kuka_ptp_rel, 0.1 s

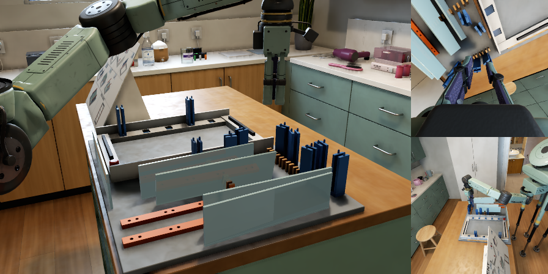R joints -28 115 83 72 68 103 0, 785 -114 185, 0 0 -100, 74 67 0, 29. Torso joints 619. Base. Camera 149 -623 405, 60 71 -37, 75 -66 -3

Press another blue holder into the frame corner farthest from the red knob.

PTP_REL {A1 3.70, A2 0.42, A3 1.33, A4 -1.71, A5 -0.44, A6 -0.53, A7 -7.33}
